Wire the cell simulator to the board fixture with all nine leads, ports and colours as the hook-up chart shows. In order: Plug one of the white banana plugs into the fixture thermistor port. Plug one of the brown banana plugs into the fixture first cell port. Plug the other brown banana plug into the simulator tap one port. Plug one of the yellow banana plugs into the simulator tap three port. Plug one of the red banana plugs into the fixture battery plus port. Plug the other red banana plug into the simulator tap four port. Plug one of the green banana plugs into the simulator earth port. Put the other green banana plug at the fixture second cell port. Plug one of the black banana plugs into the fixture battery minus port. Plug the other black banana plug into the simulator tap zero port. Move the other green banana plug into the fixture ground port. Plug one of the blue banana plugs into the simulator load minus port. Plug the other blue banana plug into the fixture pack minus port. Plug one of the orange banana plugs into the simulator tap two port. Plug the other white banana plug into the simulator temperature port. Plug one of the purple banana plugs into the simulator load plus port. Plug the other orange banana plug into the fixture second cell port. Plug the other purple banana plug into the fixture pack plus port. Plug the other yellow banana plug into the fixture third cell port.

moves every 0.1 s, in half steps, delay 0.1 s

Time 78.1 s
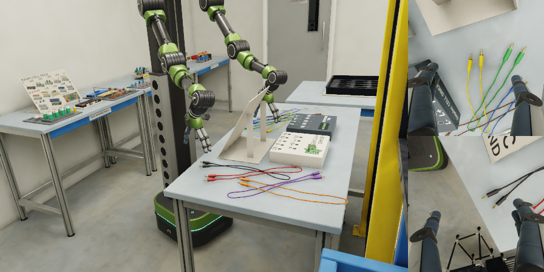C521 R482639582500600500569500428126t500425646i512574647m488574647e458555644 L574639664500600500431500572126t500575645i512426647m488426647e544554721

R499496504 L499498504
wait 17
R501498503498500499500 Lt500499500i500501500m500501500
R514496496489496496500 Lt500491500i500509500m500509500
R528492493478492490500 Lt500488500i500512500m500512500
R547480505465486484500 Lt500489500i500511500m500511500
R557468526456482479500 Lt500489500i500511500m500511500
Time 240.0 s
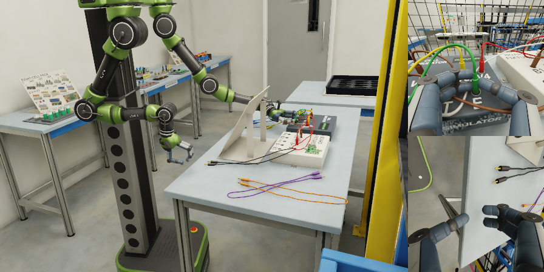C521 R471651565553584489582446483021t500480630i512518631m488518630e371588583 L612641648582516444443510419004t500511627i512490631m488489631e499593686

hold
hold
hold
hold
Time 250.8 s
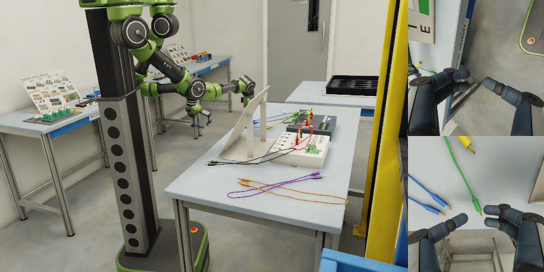C521 R552648683495600502462500408025t500478630i512520631m488520630e480581613 L492650673553584489417554516020t500519630i512482631m488482631e393589693

hold
hold
L497500497
R497498497
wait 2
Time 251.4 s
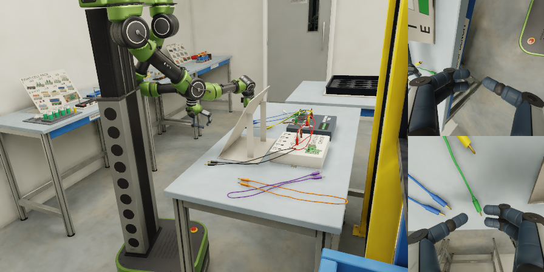C521 R552648683495600502462500408025t500478630i512520631m488520630e480581613 L492650673553584489417554516020t500519630i512482631m488482631e393589693

hold
R497520497
R497540497
R497552497
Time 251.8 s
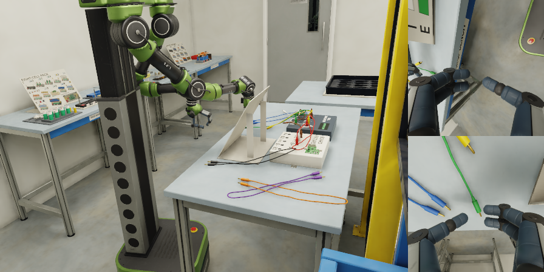C521 R552650682495600502462500407025t500478630i512520631m488520630e480581613 L492650673553584489417554516020t500519630i512482631m488482631e393589693

R496548499
R496538499
R496530499
R497524497500500500500
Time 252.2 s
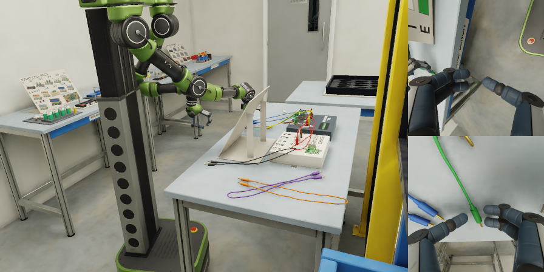C521 R552658682495600502462500407025t500478630i512520631m488520630e481579614 L492650673553584489417554516020t500519630i512482631m488482631e393589693

R497520497
hold
R497510497
hold
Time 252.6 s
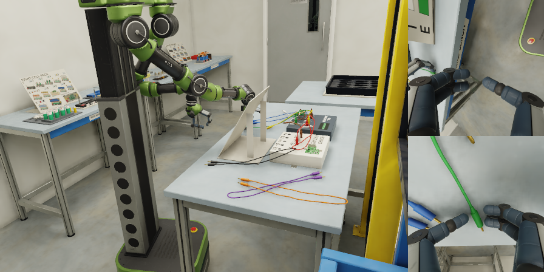C521 R552660683496600502462500407024t500479629i512520630m488520630e483577615 L492650673553584489417554516020t500519630i512482631m488482631e393589693

hold
hold
Rt500502501i500496500m500496500
Rt500503501m500495500
Rt500503501i500496500
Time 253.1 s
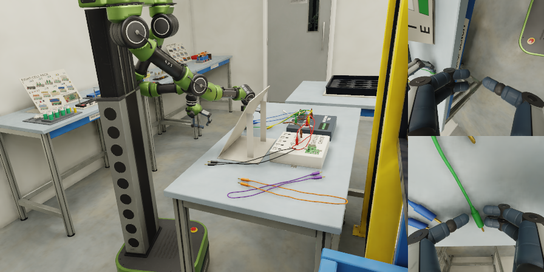C521 R552660683496600502462501408021t500481628i512518630m488519630e483577616 L492650673553584489417554516020t500519630i512482631m488482631e393589693

Rt500503501i500496500m500495500
R494508492t500503502i500496501m500495500
Rt500503502i500496501m500495500
Rt500503502i500496501m500495500
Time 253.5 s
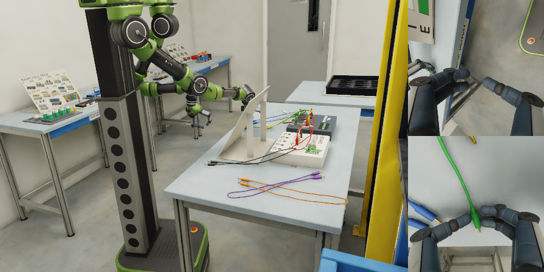C521 R553660683496600502462501408011t500485628i512514630m488513631e483577616 L492650673553584489417554516020t500519630i512482631m488482631e393589693

Rt500498501i500495500m500500499
Ri500495500m500501500
Rt500500501i500500499m500499500
Rt500504499i500499499m500496499
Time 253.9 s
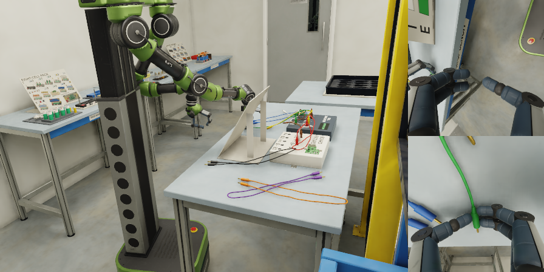C521 R552660683496600502462501408009t500485628i512509630m488512631e483577615 L492650673553584489417554516020t500519630i512482631m488482631e393589693

R495508496499500502500t500508497i500497498m500493497
Rt500509496i500495497m500493496
R494508494t500507497
Ri500495498
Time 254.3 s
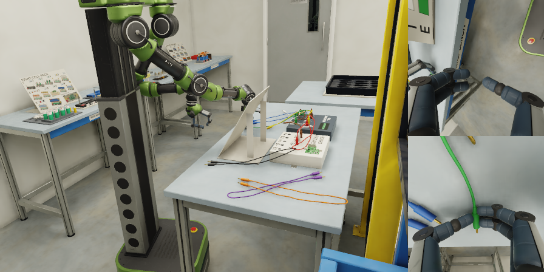C521 R552661683495600502462500408005t500488627i512510629m488511630e483577616 L492650673553584489417554516020t500519630i512482631m488482631e393589693

hold
hold
R495484496499494497500
R497458497497488495500
R499416502498478487500
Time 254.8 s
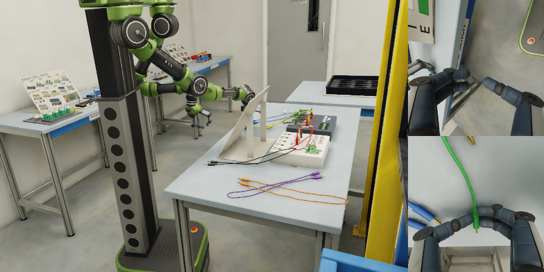C521 R552660682496600502464500407005t500488627i512510630m488511630e483577615 L492650673553584489417554516020t500519630i512482631m488482631e393589693

R500386506498468482500t500503499i500497499m500495498
R499368508497462478500t500504499i500496499
R502360507496460475500t500505497i500496498m500494497
R510358501498458474500t500506496i500495497
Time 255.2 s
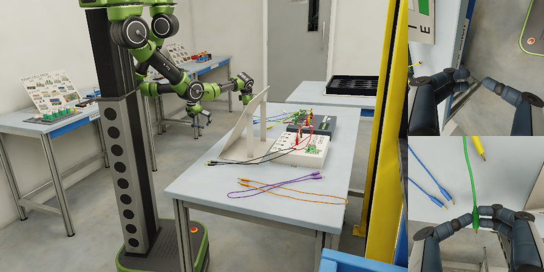C521 R553641684507600501482502402005t500487628i512510630m488510630e478583613 L492650673553584489417554516020t500519630i512482631m488482631e393589693

R519358494498458474500t500507496i500495497
R530364479500458475500i500494497m500494497
R541368467500458475500
R551376454502460475500
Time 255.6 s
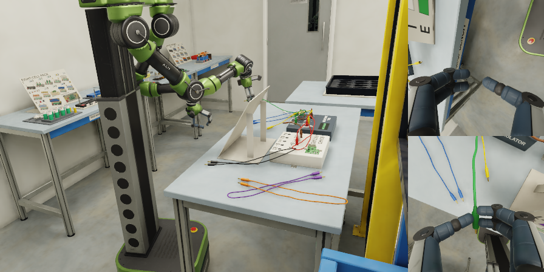C521 R557617682522597504507503400005t500488628i512510630m488510630e478583612 L492650673553584489417554516020t500519630i512482631m488482631e393589693

R558386448501462477500
R556404447502470482500t500506497i500495498
R550422453501476485500t500504498i500496498m500496498
R532450469
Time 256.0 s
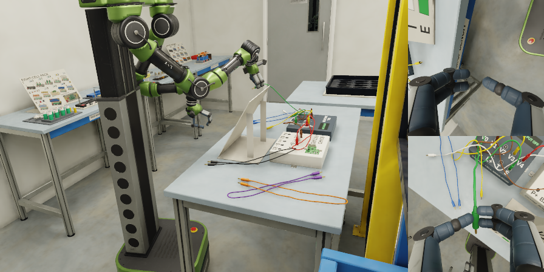C521 R567598674533594511528501404005t500488628i512510630m488510630e485579609 L492650673553584489417554516020t500519630i512482631m488482631e393589693

hold
R500492494498498499500
hold
hold
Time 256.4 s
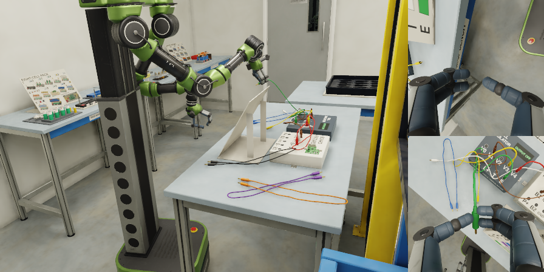C521 R570594671535593512533500406005t500487628i512510630m488510630e488577608 L492650673553584489417554516020t500519630i512482631m488482631e393589693

hold
hold
R519498475504494501500
R543496449508484503500
R567496419515472507500
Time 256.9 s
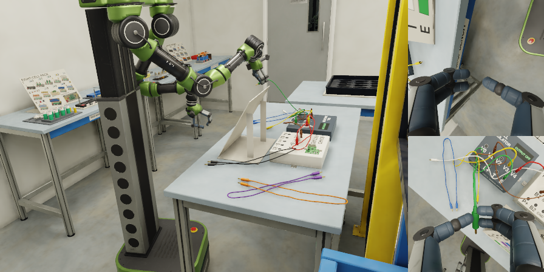C521 R571594671535593513534500406005t500487628i512510630m488510630e489577608 L492650673553584489417554516020t500519630i512482631m488482631e393589693

R577498404519462513500
R582502390523460514500
R578508383525464513500t500506497m500495498
R570518376526474505500t500505498m500496498
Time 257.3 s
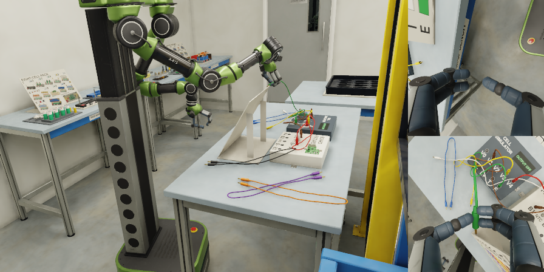C521 R584594656525593528551511415005t500487628i512510630m488510630e500568599 L492650673553584489417554516020t500519630i512482631m488482631e393589693

R558526372525484496500
R545530367522488484500
R534532364520490473500
R519528363519488462500
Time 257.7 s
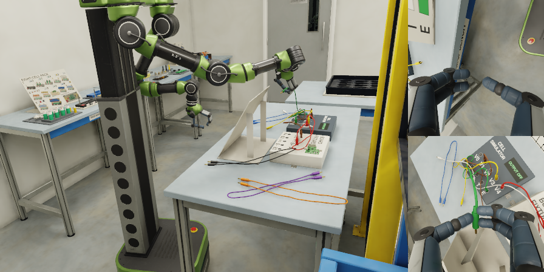C521 R595598635521587544562523425005t500487629i512510630m488510630e509560585 L492650673553584489417554516020t500519630i512482631m488482631e393589693

R503526366519486456500
R487522369519484451500
R475520373517484449500
R461526379520490448500t500505497
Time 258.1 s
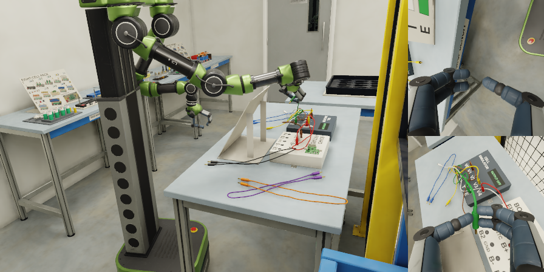C521 R598602612537574556572515433005t500487629i512510630m488510630e504569571 L492650673553584489417554516020t500519630i512482631m488482631e393589693

R451538390521498450500
R447562427525510451500t500504498i500496499m500496499
R449580470531522453500t500504499i500497499m500496499
R459594509535530453500t500499503i500500502m500500502
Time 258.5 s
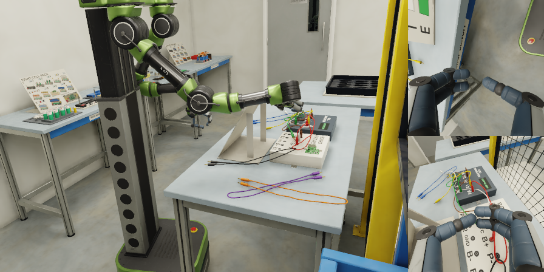C521 R591608593555553565576501435000t500492626i512506628m488506628e489584562 L492650673553584489417554517020t500519630i512482631m488482631e393589693

R469596530539532454500t500500504i500499502m500499502
R480586529535526459500t500501503i500499502
R488556517524516474500t500501500i500499500m500499500
Rt500505497i500496498m500495498
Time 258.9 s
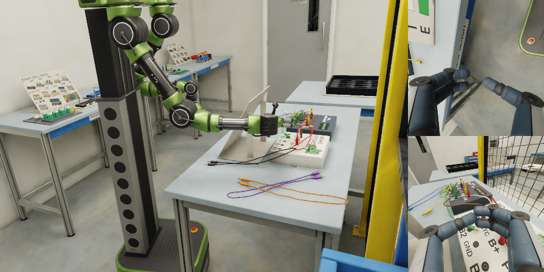C521 R586624596576521562564497423000t500493629i512505630m488505630e472596564 L492650673553584489417554516020t500519630i512482631m488482631e393589693

Rt500508494i500493496m500493496
Rt500507496i500494497m500494497
Rt500502499i500498499m500498499
Rt500499501i500500501m500500501
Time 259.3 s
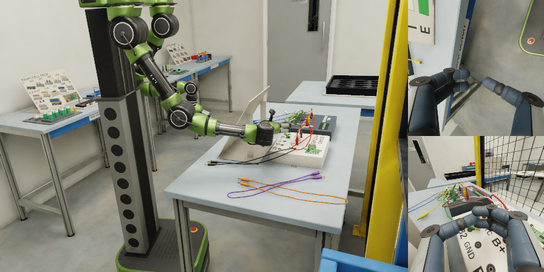C521 R586627596578514561561498421000t500496627i512502629m488502629e471597565 L492650673553584489417554517020t500519630i512482631m488482631e393589693

hold
hold
hold
hold
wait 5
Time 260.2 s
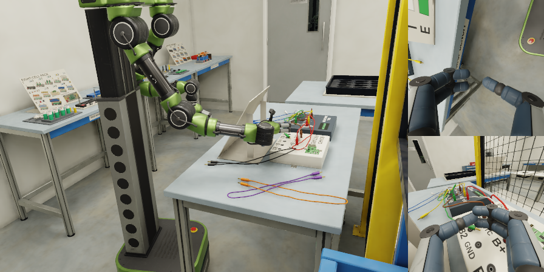C521 R586627596578514561561498421000t500494629i512503631m488503631e471597565 L492650673553584489417554516020t500519630i512482631m488482631e393589693

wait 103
R497478484501502498500i500500499m500500499
R495454465499504496500t500496501i500505500m500505500
R495424441499508491500t500490501i500511500m500511500
R492402425497512490500t500488501i500513501m500513501
R487386413495516490500i500510500m500510500
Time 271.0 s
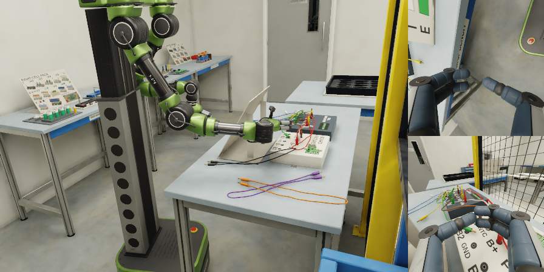C521 R585620591580513559560496420000t500491629i512507630m488507630e468598564 L492650673553584489417554516020t500519630i512482631m488482631e393589693

R479380406494520492500m500506500
R470382401493522496500
R461386398491524501500i500501500
R447396393489526509500
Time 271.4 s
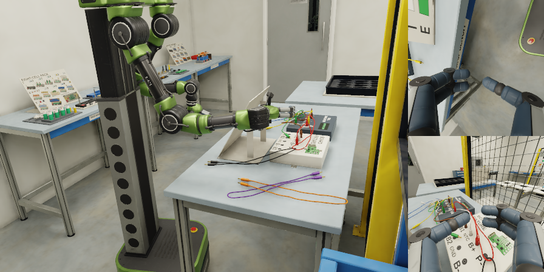C521 R583601575586511549550491414018t500482630i512517630m488517631e462600561 L492650673553584489417554516020t500519630i512482631m488482631e393589693

R437408392487530514500
R428426393488536523500
R423442396488540530500
R417464402490544537500
